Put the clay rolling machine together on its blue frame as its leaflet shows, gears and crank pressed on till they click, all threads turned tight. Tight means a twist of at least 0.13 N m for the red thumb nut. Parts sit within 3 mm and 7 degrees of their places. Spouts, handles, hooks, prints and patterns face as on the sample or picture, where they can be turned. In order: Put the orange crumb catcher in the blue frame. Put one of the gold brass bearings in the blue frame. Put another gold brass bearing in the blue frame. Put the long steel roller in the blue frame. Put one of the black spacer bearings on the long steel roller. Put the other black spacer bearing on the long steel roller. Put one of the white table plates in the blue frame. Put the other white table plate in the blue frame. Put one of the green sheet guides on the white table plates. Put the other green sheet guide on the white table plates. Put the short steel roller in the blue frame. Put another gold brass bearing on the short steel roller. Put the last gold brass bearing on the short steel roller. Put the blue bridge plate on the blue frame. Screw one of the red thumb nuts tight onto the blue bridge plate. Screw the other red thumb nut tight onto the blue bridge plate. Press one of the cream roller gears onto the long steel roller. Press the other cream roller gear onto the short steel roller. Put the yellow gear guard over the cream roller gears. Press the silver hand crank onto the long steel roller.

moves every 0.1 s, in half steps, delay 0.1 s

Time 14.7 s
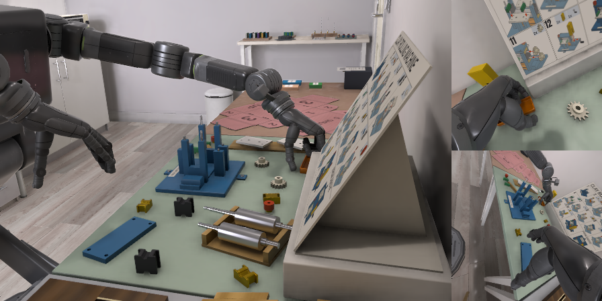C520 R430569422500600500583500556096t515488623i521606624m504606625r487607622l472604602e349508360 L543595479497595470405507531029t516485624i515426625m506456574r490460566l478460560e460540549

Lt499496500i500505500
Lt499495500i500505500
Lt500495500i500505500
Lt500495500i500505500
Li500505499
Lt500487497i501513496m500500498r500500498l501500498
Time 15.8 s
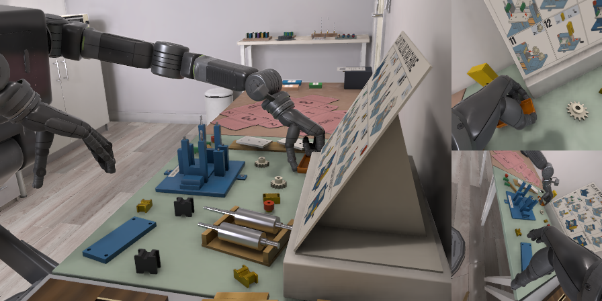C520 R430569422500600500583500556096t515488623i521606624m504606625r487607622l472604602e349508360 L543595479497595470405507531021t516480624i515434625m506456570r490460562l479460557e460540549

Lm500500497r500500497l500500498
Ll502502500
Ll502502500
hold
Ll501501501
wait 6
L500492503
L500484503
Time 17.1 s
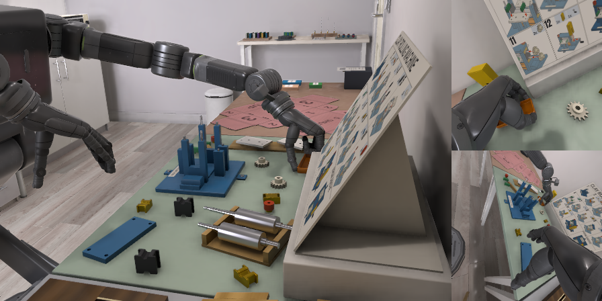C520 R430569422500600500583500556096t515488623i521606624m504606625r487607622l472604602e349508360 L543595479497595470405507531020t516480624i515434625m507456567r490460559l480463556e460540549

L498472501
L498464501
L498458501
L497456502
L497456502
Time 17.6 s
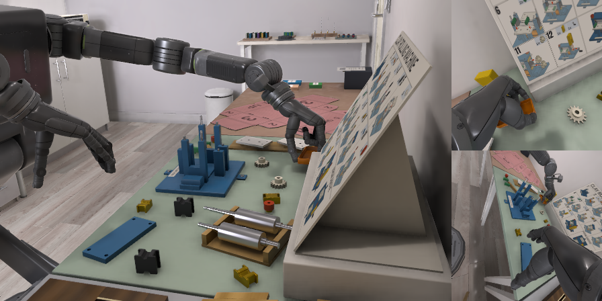C520 R430569422500600500583500556096t515488623i521606624m504606625r487607622l472604602e349508360 L543587479498595470405507531020t516480624i515434625m507456567r490460559l480463556e461536552

L498456501
L496456501
L493452501
L483440501e504468518
L472428499500498500500e503460526
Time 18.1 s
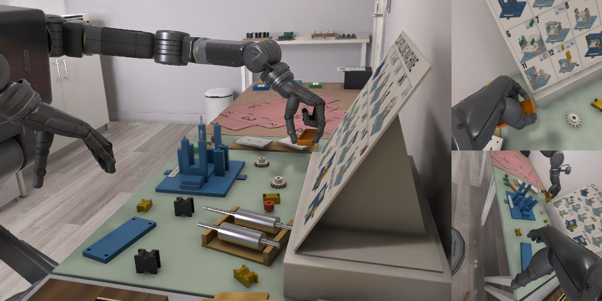C520 R430569422500600500583500556096t515488623i521606624m504606625r487607622l472604602e349508360 L542575479498595470405507531020t516480624i515434625m507456567r490460559l480463556e461529555

L453426499503498500500
L436430497
L421440493504498499500
L411454494504498499500
L404468491504498499500e493478536
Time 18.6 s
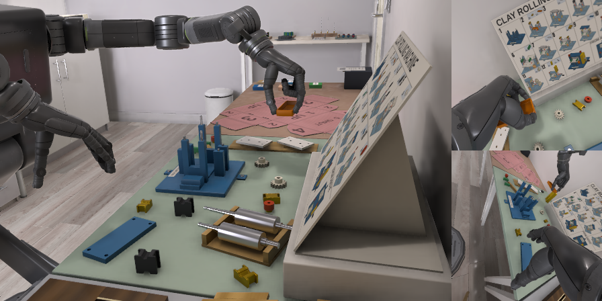C520 R430569422500600500583500556096t515488623i521606624m504606625r487607622l472604602e349508360 L526557477499596473405507529020t515480624i515434625m507456567r490460559l480463556e460521566

L403476490503498500500e494480528
L401482491504498502500e495484519
L401486491506498501500e497486510
L400490489504498499500e500490503
L401498491506498501500e500492497
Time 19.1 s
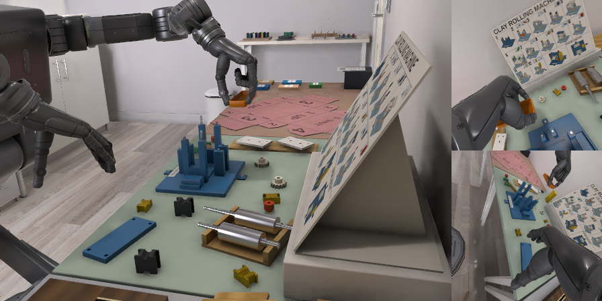C520 R430569422500600500583500556096t515488623i521606624m504606625r487607622l472604602e349508360 L500552475501597476404508527020t515480624i515434625m507456567r490460559l480463556e459516571

L407514492506500501500e502500493
L417532491504500499500e503508488
L442550495e503520488
L473552498501500502500e502524493
L491548502
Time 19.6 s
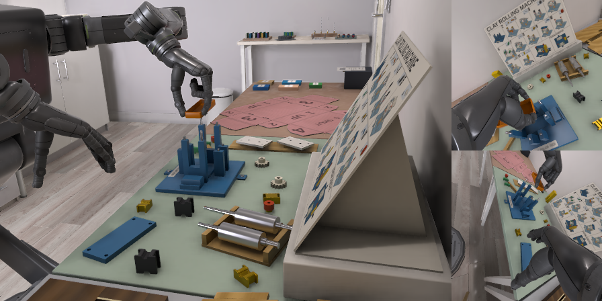C520 R430569422500600500583500556096t515488623i521606624m504606625r487607622l472604602e350508360 L480560472502598479404508526020t516480624i515434625m507456567r490460559l480463556e460519569

L497534502
L498514501
L497504502
hold
L500498503
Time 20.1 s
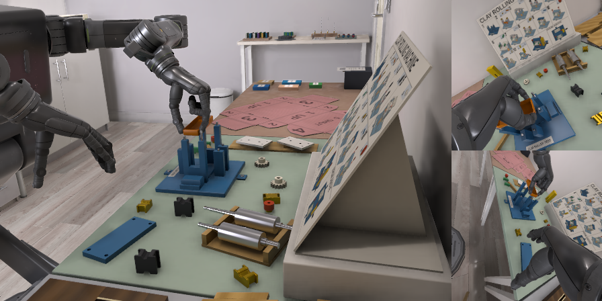C520 R430569422500600500583500556096t515488623i521606624m504606625r487607622l472604602e349508360 L479566472501598480404507526020t515480624i515434625m507456567r490460559l480463556e460522569

hold
hold
L500498503
hold
L500498503
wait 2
L506498501491496495500
L510500500485494491500
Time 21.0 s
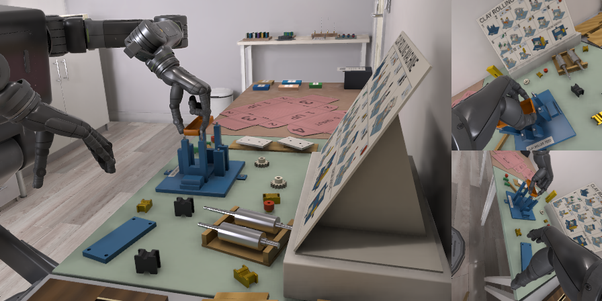C520 R430569422500600500583500556096t515488623i521606624m504606625r487607622l472604602e349508360 L480566472503597477404509525020t515480624i515434625m507456567r490460559l480463556e460523569

L506506501488496494500
L501512502
L501520502499498498500
L498530501499498498500
L498538501499500498500
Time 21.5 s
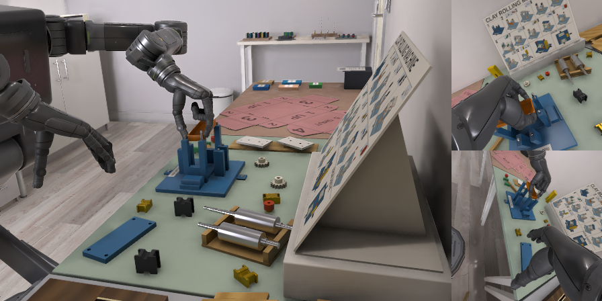C520 R430569422500600500583500556096t515488623i521606624m504606625r487607622l472604602e349508360 L481571472507596472403513522020t515480624i515434625m507456567r490460559l480463556e459528571

L498542501499500496500e497520500
L500544503
L500544503
L498544501499500498500
L498542501
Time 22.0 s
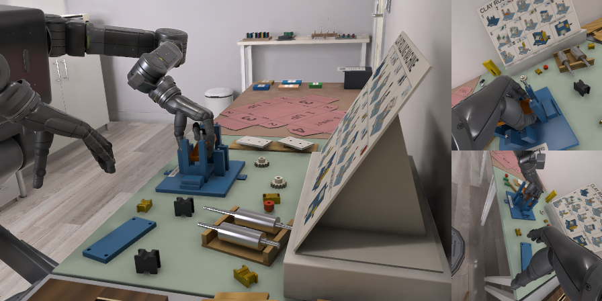C520 R430569422500600500583500556096t515488623i521606624m504606625r487607622l472604602e349508360 L482584472509596472404515522020t515480624i515434625m507456567r490460559l480463556e458535570

L500532503
L498520501499500498500
L500520503i502513497l499500500
L503514500500498500500e500502497
L501508502i502514496
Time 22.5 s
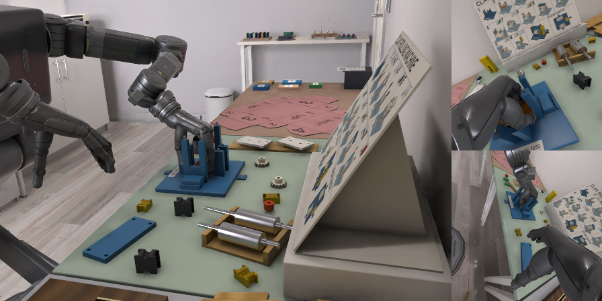C520 R430569422500600500583500556096t515488623i521606624m504606625r487607622l472604602e349508361 L481590472510595471404517521019t515478624i514431626m507457566r490460559l479463555e457538570

L502508503t501479495i503517495l501500500
L501506504t501480495i503519495
L499504506t501481495i502515496
L498504504
L497504505
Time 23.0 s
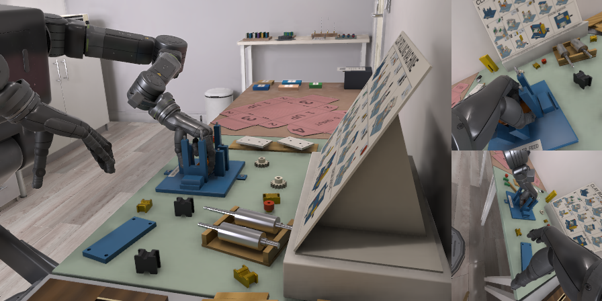C520 R430569422500600500583500556096t515488623i521606624m504606625r487607622l472604602e350508360 L481591471510595472404516521018t516476624i514429626m507456566r490460559l479463555e457539569

L497504505500502503500
L499504506
L501504504501502504500
L501504504499502506500t501485496i502512497
L504504505499502506500
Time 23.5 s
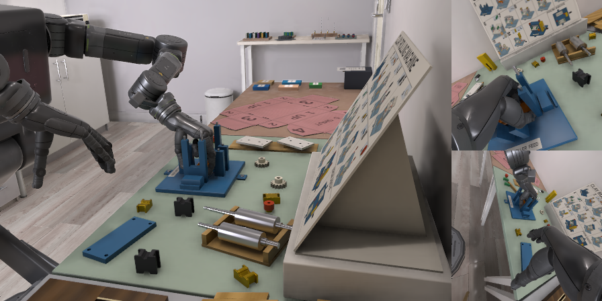C520 R430569422500600500583500556096t515488623i521606624m504606625r487607622l472604602e350508361 L481591471506596473403513522018t516475624i514428626m507456567r490460559l479463555e457538569

L504506505499502506500
Li502513498
hold
hold
L504494505
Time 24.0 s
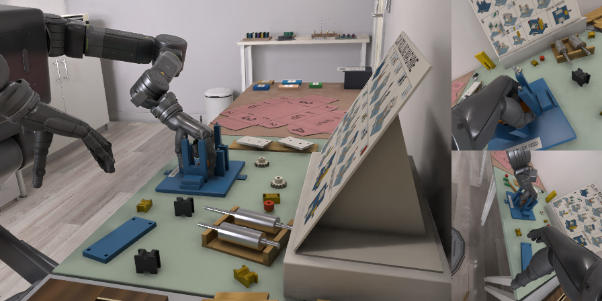C520 R430569422500600500583500556096t515488623i521606624m504606625r487607622l472604602e350508361 L481591471505596473403511522018t516475624i514427626m507456566r490460559l479463555e457538569

L504486505
L504476505
L502468503
L501466502
L501468502500500500500e506476501
